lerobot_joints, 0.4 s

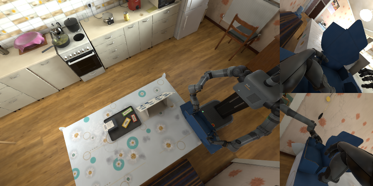R joints 14 38 -7 112 87 -70 -44, 536 -139 131, 13 40 -91, 29 86 42, 62, tips 16 8 123, 27 86 125, 6 87 124, -16 87 121. L joints -1 23 -1 103 90 -50 26, 551 147 79, 2 -99 -12, -99 -4 15, 55, tips 12 7 120, 27 -86 125, 6 -44 75, -13 -40 67. Torso joints 595. Base. Camera 1182 35 1403, -13 -43 -89, -90 42 -7
{"right_j1.pos": 14.1, "right_j2.pos": 38.0, "right_j3.pos": -7.3, "right_j4.pos": 111.7, "right_j5.pos": 86.9, "right_j6.pos": -70.1, "right_j7.pos": -43.8, "right_grip.pos": 65, "right_thumb_x.pos": 16.4, "right_thumb_y.pos": 7.8, "right_thumb_z.pos": 123.3, "right_index_x.pos": 27.2, "right_index_y.pos": 86.2, "right_index_z.pos": 124.7, "right_middle_x.pos": 5.6, "right_middle_y.pos": 86.5, "right_middle_z.pos": 124.4, "right_ring_x.pos": -16.1, "right_ring_y.pos": 86.6, "right_ring_z.pos": 120.9, "left_j1.pos": -1.3, "left_j2.pos": 23.3, "left_j3.pos": -1.3, "left_j4.pos": 103.0, "left_j5.pos": 90.2, "left_j6.pos": -49.8, "left_j7.pos": 26.3, "left_grip.pos": 57, "left_thumb_x.pos": 12.3, "left_thumb_y.pos": 6.8, "left_thumb_z.pos": 119.7, "left_index_x.pos": 27.1, "left_index_y.pos": -86.1, "left_index_z.pos": 124.9, "left_middle_x.pos": 5.6, "left_middle_y.pos": -43.6, "left_middle_z.pos": 74.7, "left_ring_x.pos": -13.1, "left_ring_y.pos": -40.4, "left_ring_z.pos": 67.0, "t1.pos": 595.0, "forward.pos": 0.0, "left.pos": 0.0, "turn_left.pos": 0.0}

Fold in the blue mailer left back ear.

{"right_j1.pos": 14.8, "right_j2.pos": 37.8, "right_j3.pos": -7.6, "right_j4.pos": 110.9, "right_j5.pos": 86.9, "right_j6.pos": -70.1, "right_j7.pos": -43.8, "right_grip.pos": 64, "right_thumb_x.pos": 16.5, "right_thumb_y.pos": 7.4, "right_thumb_z.pos": 123.4, "right_index_x.pos": 27.2, "right_index_y.pos": 85.6, "right_index_z.pos": 124.8, "right_middle_x.pos": 5.6, "right_middle_y.pos": 87.2, "right_middle_z.pos": 124.3, "right_ring_x.pos": -16.6, "right_ring_y.pos": 86.6, "right_ring_z.pos": 120.9, "left_j1.pos": -0.5, "left_j2.pos": 23.6, "left_j3.pos": -1.8, "left_j4.pos": 100.5, "left_j5.pos": 90.2, "left_j6.pos": -50.8, "left_j7.pos": 28.3, "left_grip.pos": 64, "left_thumb_x.pos": 10.9, "left_thumb_y.pos": 5.5, "left_thumb_z.pos": 119.9, "left_index_x.pos": 28.3, "left_index_y.pos": -100.5, "left_index_z.pos": 122.8, "left_middle_x.pos": 5.6, "left_middle_y.pos": -44.6, "left_middle_z.pos": 75.7, "left_ring_x.pos": -13.2, "left_ring_y.pos": -40.4, "left_ring_z.pos": 67.1, "t1.pos": 594.1, "forward.pos": 0.0, "left.pos": 0.0, "turn_left.pos": 0.0}
